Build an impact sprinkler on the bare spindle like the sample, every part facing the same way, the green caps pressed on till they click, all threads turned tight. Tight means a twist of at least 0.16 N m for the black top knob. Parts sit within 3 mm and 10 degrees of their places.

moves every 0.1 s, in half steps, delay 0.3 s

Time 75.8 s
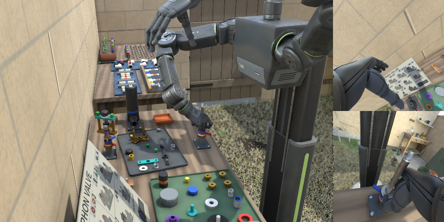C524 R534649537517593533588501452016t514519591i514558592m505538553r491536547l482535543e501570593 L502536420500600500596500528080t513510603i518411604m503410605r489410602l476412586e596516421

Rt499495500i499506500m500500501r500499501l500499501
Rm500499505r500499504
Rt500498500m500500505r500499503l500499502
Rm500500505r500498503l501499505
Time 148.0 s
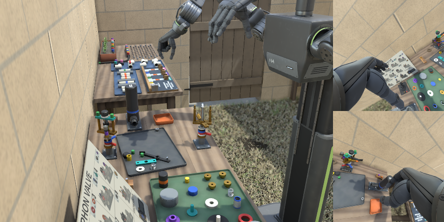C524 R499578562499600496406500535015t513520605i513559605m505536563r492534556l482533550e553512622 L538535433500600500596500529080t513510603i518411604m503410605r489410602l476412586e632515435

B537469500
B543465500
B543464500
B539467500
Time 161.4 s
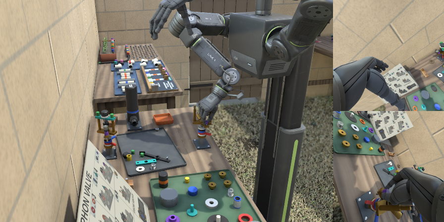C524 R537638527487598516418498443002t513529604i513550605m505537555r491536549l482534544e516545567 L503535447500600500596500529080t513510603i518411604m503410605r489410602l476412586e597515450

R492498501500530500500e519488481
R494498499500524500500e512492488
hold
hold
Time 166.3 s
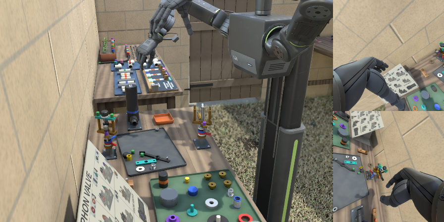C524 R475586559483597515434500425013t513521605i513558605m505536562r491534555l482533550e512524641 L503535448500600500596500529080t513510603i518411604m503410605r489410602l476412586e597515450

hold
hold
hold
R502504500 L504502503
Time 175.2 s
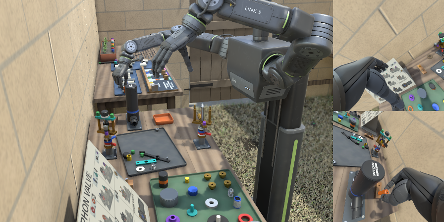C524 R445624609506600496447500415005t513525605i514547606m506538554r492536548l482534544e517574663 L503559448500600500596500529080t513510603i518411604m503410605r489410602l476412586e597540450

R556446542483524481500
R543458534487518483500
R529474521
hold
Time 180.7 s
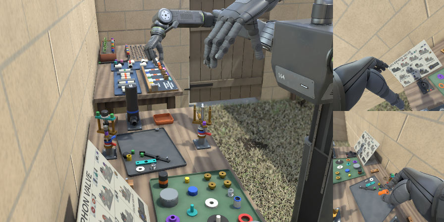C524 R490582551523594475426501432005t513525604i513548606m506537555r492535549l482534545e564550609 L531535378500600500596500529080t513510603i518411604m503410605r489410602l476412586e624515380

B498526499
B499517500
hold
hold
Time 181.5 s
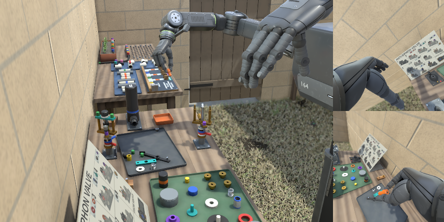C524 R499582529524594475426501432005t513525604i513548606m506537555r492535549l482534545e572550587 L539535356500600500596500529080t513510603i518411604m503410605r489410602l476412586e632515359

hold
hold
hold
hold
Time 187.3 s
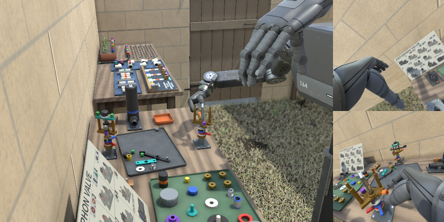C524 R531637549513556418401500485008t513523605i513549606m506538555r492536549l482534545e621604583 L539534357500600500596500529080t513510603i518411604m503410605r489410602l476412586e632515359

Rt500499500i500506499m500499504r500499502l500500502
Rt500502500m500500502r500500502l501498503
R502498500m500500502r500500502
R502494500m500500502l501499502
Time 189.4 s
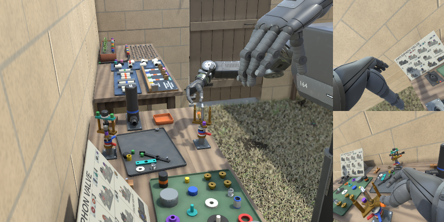C524 R528623554512556418401500485014t513521604i513558605m505536562r492534555l482533550e620598587 L539534357500600500596500529080t513510603i518411604m503410605r489410602l476412586e632515359

R498470502
hold
hold
hold
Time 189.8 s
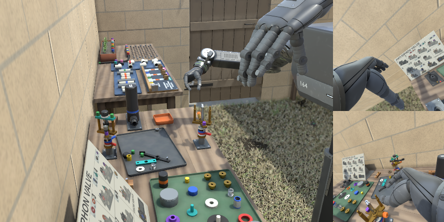C524 R526609556512556418401500485014t513521604i513558605m505536562r492534555l482533550e618594590 L539535357500600500596500529080t513510603i518411604m503410605r489410602l476412586e632515359

hold
R502500502502500500500
R498498514508502499500
R488494532523504498500
R474486556539508495500e477432530
R455472573556510493500e459400540
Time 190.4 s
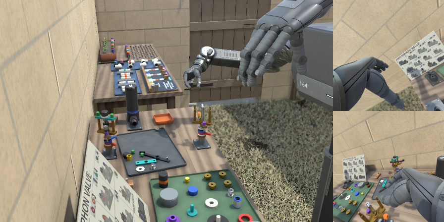C524 R526609556513556418401500485014t513521604i513558605m505536562r492534555l482533550e617594590 L539534357500600500596500529080t513510603i518411604m503410605r489410602l476412586e632515359

R432458578570510496500e436376540
R404444561579506499500e405362530
R376436527583500504500e378368512
R352440477580492510500e346382488
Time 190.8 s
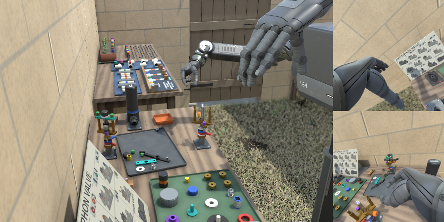C524 R523608564511569429401505489014t513521604i513558605m505536562r492534555l482533550e615585594 L539534357500600500596500529080t513510603i518411604m503410605r489410602l476412586e632515359

R335454421571484514500e329408458
R336480368558478516500e320442435 Le500502500
R349512326544474518500e326482415 Le500504500
R373546296526474517500e340522402 Le498502500
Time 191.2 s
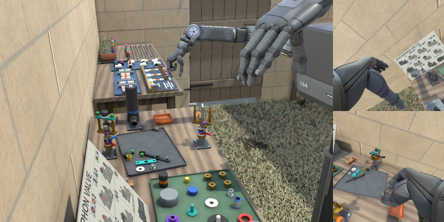C524 R505599572511593464401509493014t513521604i513558605m505536562r492534555l482533550e597564598 L539534357500600500596500529080t513510603i518411604m503410605r489410602l476412586e632515359

R403572286512476514500e365556398
R436578302500480510500e395566405
R463574335495484505500e425566418
R482560377493490503500e450556437
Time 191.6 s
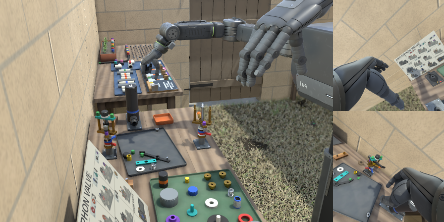C524 R479599550506600493402504482014t513521604i513558605m505536562r492534555l482533550e569557586 L539535357500600500596500529080t513510603i518411604m503410605r489410602l476412586e632515358

R493540422e469540456
hold
R501508484498498502500
R503502496
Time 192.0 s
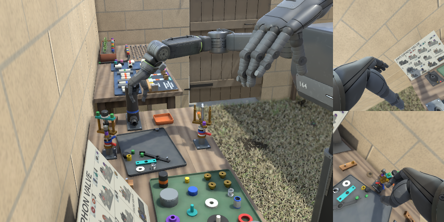C524 R470611522503600493404501472014t513521604i513558605m505536562r492534555l482533550e554567572 L539535356500600500596500529080t513510603i518411604m503410605r489410602l476412586e632515358

hold
hold
hold
Rt499498501i500502501m500500502
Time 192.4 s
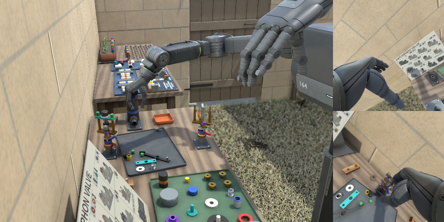C524 R469614517503600492404500471014t513521604i513558605m505536562r492534555l482533550e553570570 L539534357500600500596500529080t513510603i518411604m503410605r489410602l476412586e632515358

Rt499491501i500511502m500502513
Rt499480501i503521501m499514531
Rt500473499i506526499m499541539
Rt501477497i505520497m500550528
Ri504511498m501537511
Ri502504499m502520501
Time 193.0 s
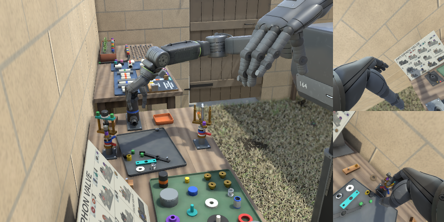C524 R469614517503600491404500471037t512508606i514573607m504542585r492534555l482533550e553570570 L539534357500600500596500529080t513510603i518411604m503410605r489410602l476412586e632515358

hold
hold
Rm500501500
hold
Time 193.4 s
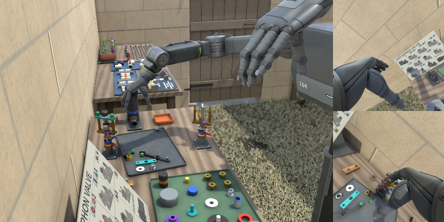C524 R469614517503600491404500471081t513490603i519589604m505586605r492534555l482533550e553570570 L539534357500600500596500529080t513510603i518411604m503410605r489410602l476412586e632515358

R500508500t500511502i500495501m500494500
R494524497502500500500t500517502i500489501m500489500
R489546494504500503500t499516501i500487501m500489500
R483566493508500503500t500512500i500489500m500489500
R479586490510500504500t500511500i500490500m500488500
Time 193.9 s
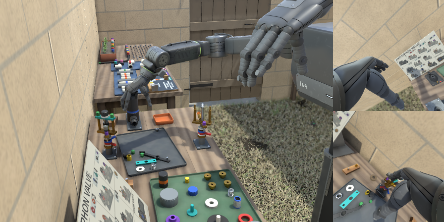C524 R469614517503600492404500471079t513494604i520586605m505587605r492534555l482533550e553570570 L539534357500600500596500529080t513510603i518411604m503410605r489410602l476412586e632515358

R473600489510500504500t500513500i500490500m500488500
R471606489510500504500t500507500i500490500m500488500
R471604489508500503500t500504500i500490500m500489500
R475596490t500503500i500494500m500494500
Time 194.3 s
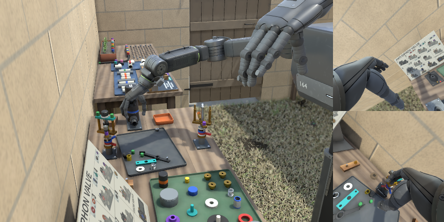C524 R466623516502600495404500471051t513510605i519572606m505574605r492534555l482533550e551574566 L539534357500600500596500529080t513510603i518411604m503410605r489410602l476412586e632515358

R477584492504500503500t500501500i500498500m500498500
R481570493t500505499i500497499m500498499
R485556495t500502500i500498500m500499500
R489538496t500504499i500497499m500497499
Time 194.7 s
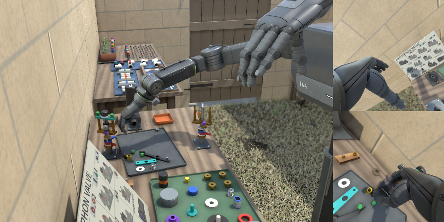C524 R461642514501600499404500470029t513518605i519560606m505560606r492534555l482533550e547582556 L539535356500600500596500529080t513510603i518411604m503410605r489410602l476412586e632515358

R494522497t500499500i501500500m500499500
Rt500499500
R502502500i500501500m500501500
hold
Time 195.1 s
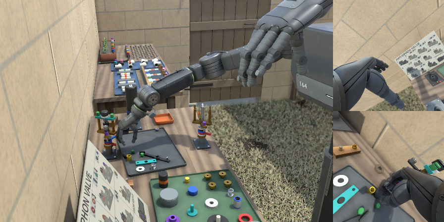C524 R458651513500600500405500470025t513521604i519558605m505559605r492534555l482533550e546586550 L539535356500600500596500529080t513510603i518411604m503410605r489410602l476412586e633515358

hold
R504512487500502500500
R505526472
R506542466
R507548473
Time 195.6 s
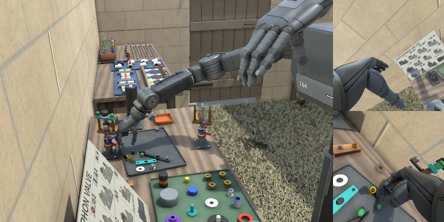C524 R458652513500600500404500470026t513520604i520558605m505559605r492534555l482533550e546586549 L539534356500600500596500529080t513510603i518411604m503410605r489410602l476412586e633515358

R505546485
R505538493
R504526499
hold
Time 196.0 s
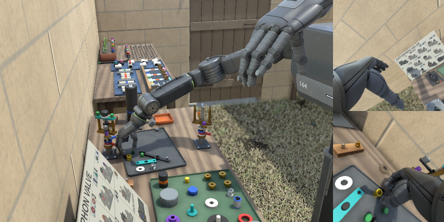C524 R458659508500600500404500471026t513520604i520558605m505559605r492534555l482533550e545590543 L539535356500600500596500529080t513510603i518411604m503410605r489410602l476412586e632515358

hold
hold
hold
Rt500505500i500496500m500496500
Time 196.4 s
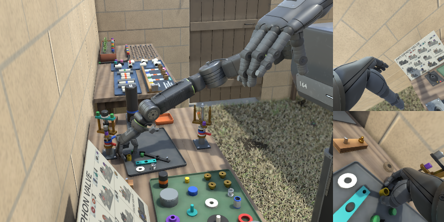C524 R458663508500600500404500471026t513520604i520558605m505559605r492534555l482533550e545592540 L539534356500600500596500529080t513510603i518411604m503410605r489410602l476412586e633515358

hold
Rm500496500
Rt500504500i500496500m500496500
Rt500504500i500496500m500496500
Rm500496500
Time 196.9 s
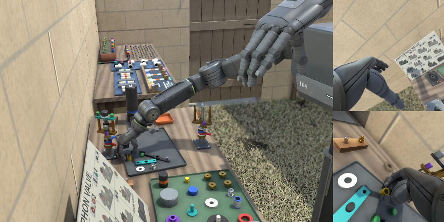C524 R458663508500600500404500471020t513523604i520556605m505556605r492534555l482533550e545592540 L539535356500600500596500529080t513510603i518411604m503410605r489410602l476412586e632515358

Rt500501500i500500499m499500500
Rt500506498i500498499m500498499
Rt501511496i499496499m500496498r500500498l500500498
Rt501514496i499494499m500494498
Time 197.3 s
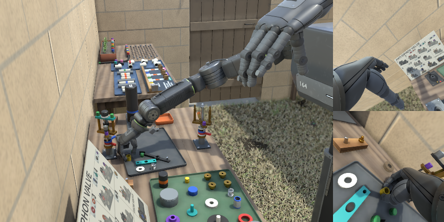C524 R458663508500600500404500471014t513526605i520553605m505552605r492534555l482533550e545592540 L539535356500600500596500529080t513510603i518411604m503410605r489410602l476412586e633515358

R504492501t501512496i499493498r500500498l501500498
R506484501r500500498l501501498
R511474504500496500500m500494497r500500498e500482524
R523464508500488500500r500500498l500500498
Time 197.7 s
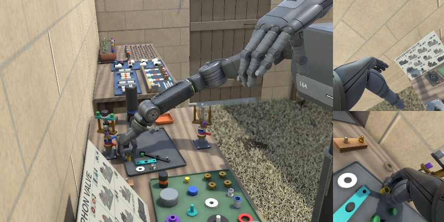C524 R458663508500600500404500471012t513528604i520553605m505552605r492534554l482533548e545592540 L539535356500600500596500529080t513510603i518411604m503410605r489410602l476412586e633515358

R542454515500476500500r499500498l500500498
R565444523500460500500
R588434533500446500500r500500498l500500498
R608426543500432500500
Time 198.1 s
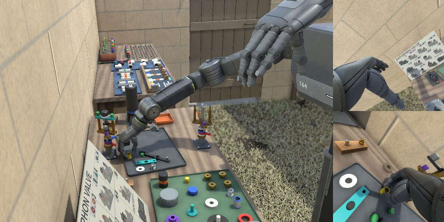C524 R459660508500600500405500469012t513528604i520552605m505552605r492534551l483533546e545590544 L539535356500600500596500529080t513510603i518411604m503410605r489410602l476412586e633515358

R624418548498422498500
R632414549498416498500r500501498l500501499
R636412550498414498500
R636412550498414498500
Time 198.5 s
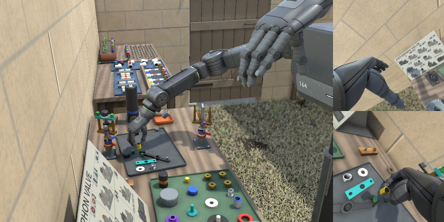C524 R471651512499600501416500446012t513528604i520552605m505552605r492534549l482533544e552584562 L539535356500600500596500529080t513510603i518411604m503410605r489410602l476412586e633515358

R636412550498414498500
R634412549498414498500
R628416548498416498500r499501499l500501500
R620422545498422498500
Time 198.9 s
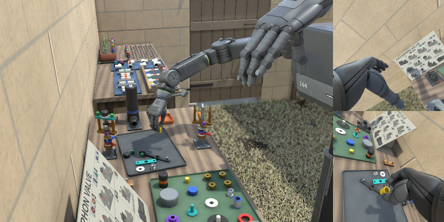C524 R492637520499600501448500414012t513528604i520552605m505552605r492535547l482534543e564576579 L539534357500600500596500529080t513510603i518411604m503410605r489410602l476412586e632515358

R607430541498430498500
R594440534498440498500
R578450530498450498500
R563460523498460498500
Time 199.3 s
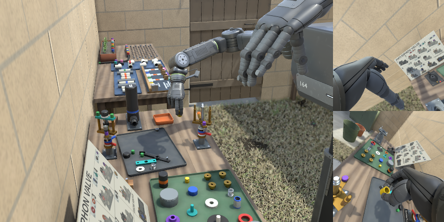C524 R512624528499600501492501400012t513528604i520552605m505552605r491536547l482535543e574567589 L539534357500600500596500529080t513510603i518411604m503410605r489410602l476412586e632515358

R544470516500470498500
R527482509
R513492504500492498500
hold
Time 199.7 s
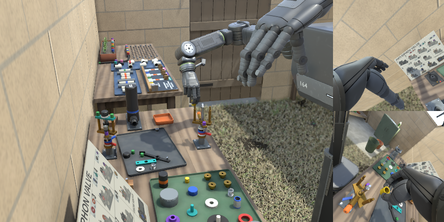C524 R527615534499600500524500403012t513528604i520552605m505552605r491536547l482535543e582560593 L539534357500600500596500529080t513510603i518411604m503410605r489410602l476412586e632515358

R502498500
hold
R504498501
R510500504498500498500
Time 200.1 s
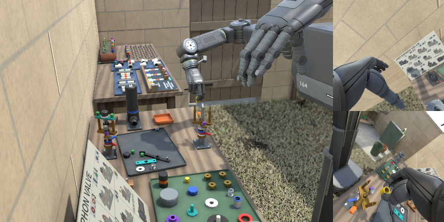C524 R529613534500600500529500404012t513528604i520552605m505552605r491536547l482535543e582560593 L539535357500600500596500529080t513510603i518411604m503410605r489410602l476412586e632515358

R517502509499500496500
R522504512497500493500
R526506513497500491500
R523508510
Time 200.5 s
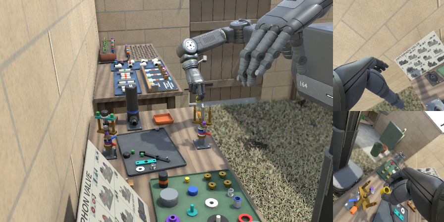C524 R529613535500600500529500404012t513528604i520552605m505552605r491536547l482535543e582559593 L539534357500600500596500529080t513510603i518411604m503410605r489410602l476412586e632515358

R515508507
R510508504
R504508501
R504510501
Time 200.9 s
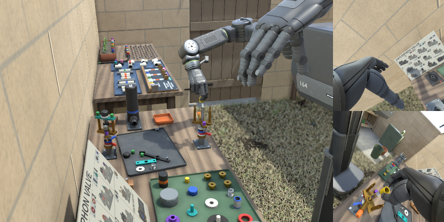C524 R533614536504600498529497404012t513528604i520552605m505552605r491536547l482535543e585558594 L539534357500600500596500529080t513510603i518411604m503410605r489410602l476412586e632515358

R502512500
R502514500
R502516500
R504518501
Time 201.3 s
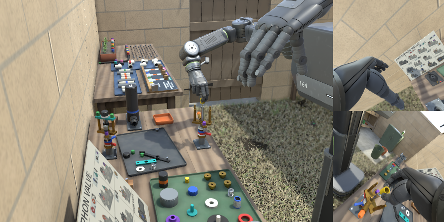C524 R533616537505600498529497404012t513528604i520552605m505552605r491536547l482535543e585558594 L539535357500600500596500529080t513510603i518411604m503410605r489410602l476412586e632515358

R504522499
R504526499
R502532498
R502540500
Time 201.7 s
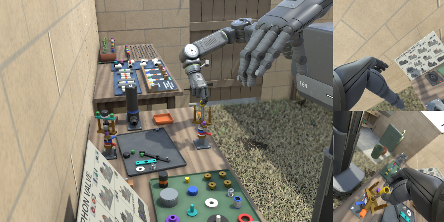C524 R534619537505600498529497404012t513528604i520552605m505552605r491536547l482535543e584559594 L539534357500600500596500529080t513510603i518411604m503410605r489410602l476412586e632515358

R502546500t500511497
R502546500500500500500
R502544500
R502540500
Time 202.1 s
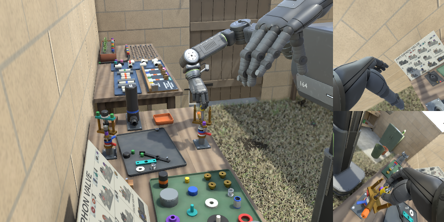C524 R534625537505600498529497404012t513528604i520552605m505552605r491536547l482535543e584560594 L539534357500600500596500529080t513510603i518411604m503410605r489410602l476412586e632515358

R502534500
R504524501
R504516501
hold
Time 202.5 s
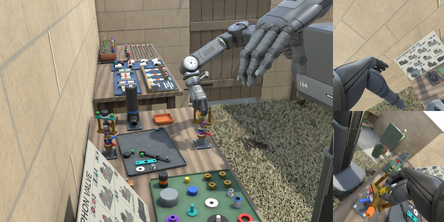C524 R533633537505600498529497404012t513528604i520552605m505552605r491536547l482535543e582563593 L539535357500600500596500529080t513510603i518411604m503410605r489410602l476412586e632515358

hold
R502500500
hold
hold
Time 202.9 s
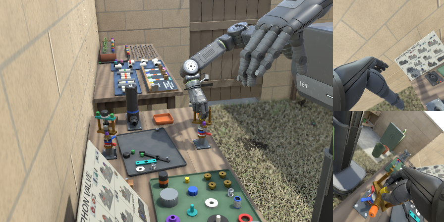C524 R534635537505600498529497404012t513528604i520552605m505552605r491536547l482535543e581563593 L539535357500600500596500529080t513510603i518411604m503410605r489410602l476412586e632515358

Rt500506498i499497499m500497499
Rt500499500i500499500m500499500
Ri500501500m500501500
Rt500499500i500502500m500502500
Rt500498500i500503500m500502500
Rt500497500i500503500m500503500
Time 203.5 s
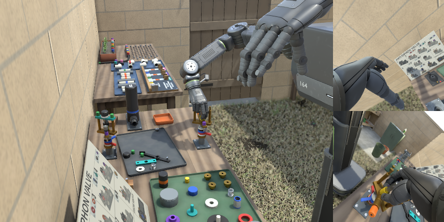C524 R534635537505600498529497404014t513526604i520553605m505553605r491536547l482535543e581564593 L539534357500600500596500529080t513510603i518411604m503410605r489410602l476412586e632515358

Rt500497500m500503500
Rt500497500m500502500r500500501l500499502
Rr500500502
hold
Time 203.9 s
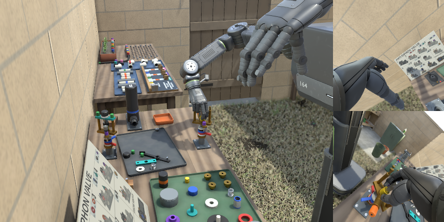C524 R534635537505600498529497404019t512524604i520556605m505555605r491536547l482535543e581564593 L539534357500600500596500529080t513510603i518411604m503410605r489410602l476412586e632515358

R502492500502500500500
R502482500504500501500t500498500r500499501l501500501
R502464498506500501500t500499500r500499502
R502442498r500498503l500500501
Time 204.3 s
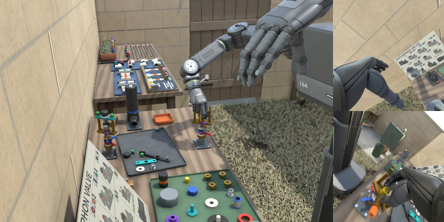C524 R534635537505600498529497404022t512522604i520557605m505557605r491536549l481534545e581564593 L539534357500600500596500529080t513510603i518411604m503410605r489410602l476412586e632515358

R490432486i500501500m500501500r500498503l500500501
R468434462r500499503l500500501
R447448440l501498503e446528472
R435464428r500500502
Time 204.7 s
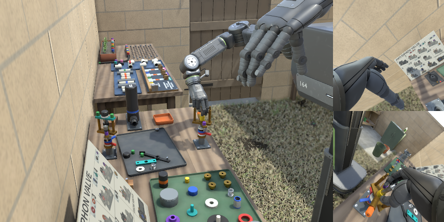C524 R533627536504600501529500404023t512521604i520557605m505557605r491534552l481534546e582561593 L539534357500600500596500529080t513510603i518411604m503410605r489410602l476412586e632515358

R435476428
R444484436r500500501l500500501
R459488452r500501501l500500501
hold
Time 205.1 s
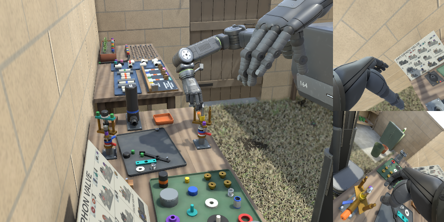C524 R525621528505600501529500404024t512521604i520558605m506558605r491533554l482532549e576565590 L539534357500600500596500529080t513510603i518411604m503410605r489410602l476412586e632515358

R494496489500500502500
hold
hold
hold
